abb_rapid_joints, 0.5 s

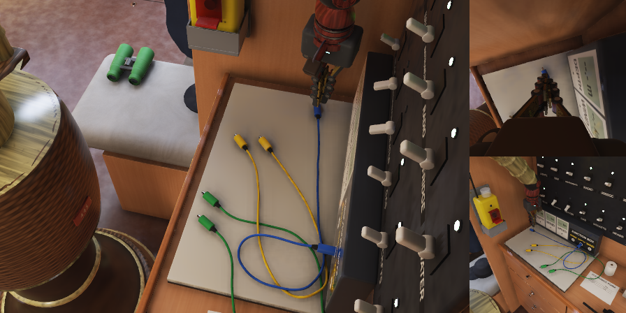R joints -26 25 27 81 10 42 -62, 607 312 969, 2 14 -99, 99 -16 0, 0. Torso joints 260. Camera 638 -366 1648, -18 57 -80, 95 30 0
MoveAbsJ [-25.5,24.9,26.9,81.2,9.8,42.4,-62.2], vmax, fine, tool0;
g_MoveTo 0.0;
Set_torso [259.7];

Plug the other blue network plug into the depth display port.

MoveAbsJ [-24.4,27.9,26.9,78.1,10.9,45.9,-86.3], vmax, fine, tool0;
g_MoveTo 26.0;
